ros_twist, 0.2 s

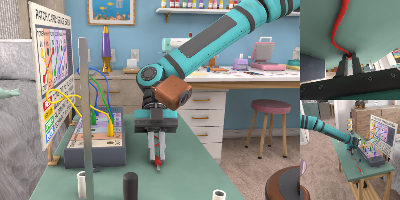R 741 350 16, -9 71 -70, -99 -12 0, 12. Camera 725 934 300, 6 -97 -24, -100 -6 1

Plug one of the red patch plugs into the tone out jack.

twist: {linear: {x: -0.009, y: 0.005, z: 0.063}, angular: {x: -0.13, y: 0.01, z: 0.00}}
gripper: {position: 0.000}
